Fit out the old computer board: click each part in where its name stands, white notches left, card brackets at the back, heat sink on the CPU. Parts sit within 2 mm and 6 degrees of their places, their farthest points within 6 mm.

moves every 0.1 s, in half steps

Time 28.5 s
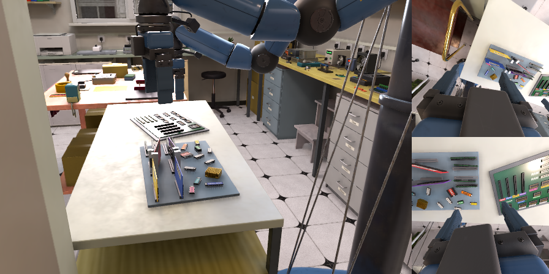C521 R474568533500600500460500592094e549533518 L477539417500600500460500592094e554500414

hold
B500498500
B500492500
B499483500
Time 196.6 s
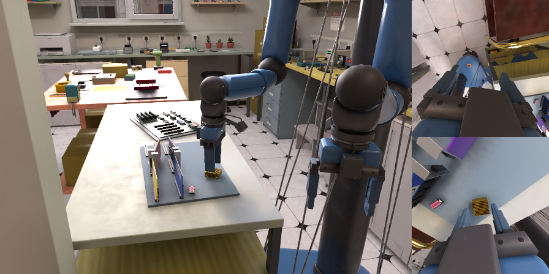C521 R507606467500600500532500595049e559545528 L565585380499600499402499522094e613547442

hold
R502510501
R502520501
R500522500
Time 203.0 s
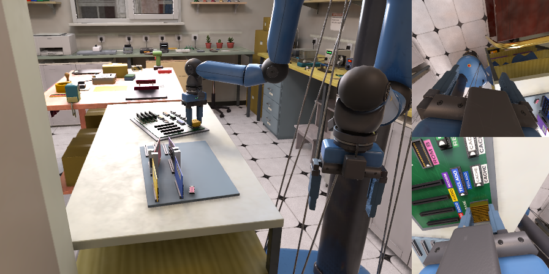C521 R490608574499600501586501551036e564546543 L566585380499600499402499522094e613547442

R501514498
R501508498
R501502498
R501498498
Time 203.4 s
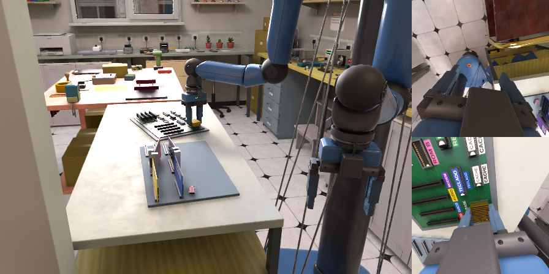C521 R490608574499600500586500551036e564547543 L565585380499600499402499522094e613547442

R501496498
R501494498
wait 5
R501494498498500499510
hold
hold
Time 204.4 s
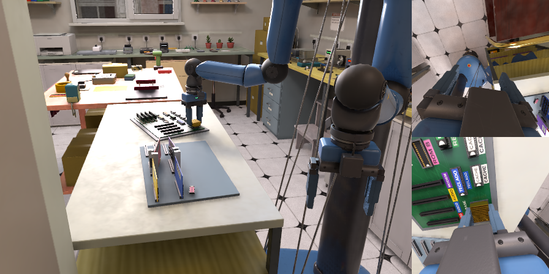C521 R490608574499600500586500551036e565547543 L565584381499600499402500522094e613547442

hold
hold
hold
R502494501
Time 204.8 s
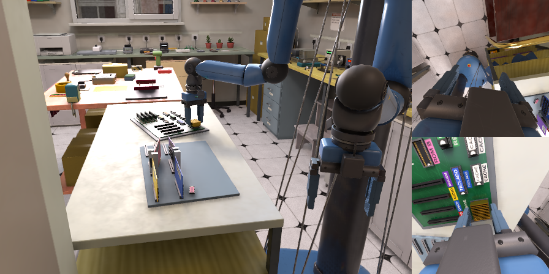C521 R490607573499600500586500551046e564547543 L565585380499600499402499522094e613547442

R502480501
R500470496500496500471
R499468487500488500500
R499476487500488500500
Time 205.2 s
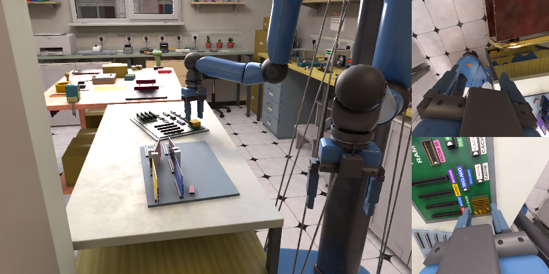C521 R490602573500600500584501554046e564547543 L565585380499600499402499522094e613547442

hold
hold
hold
hold
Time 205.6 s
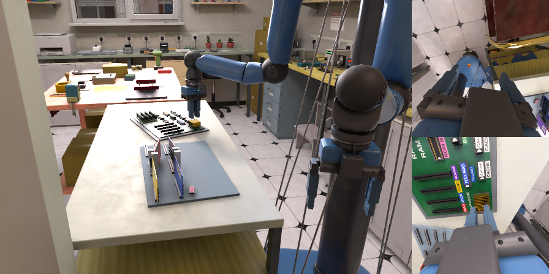C521 R490601572500600500583500556017e565547543 L565585380499600499402499522094e613547442

R500498500
hold
hold
R500500500
hold
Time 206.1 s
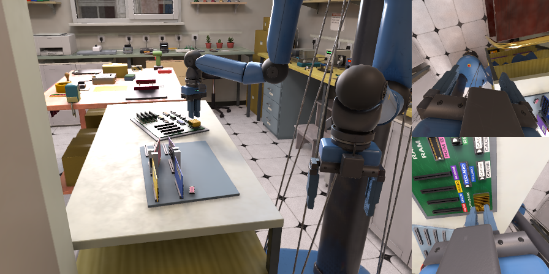C521 R490600572500600500583500556017e564547543 L565585380499600499402499522094e613547442

R498498492500490500500
R496496476500476500500
R495494466500468500500
R494492464500464500500
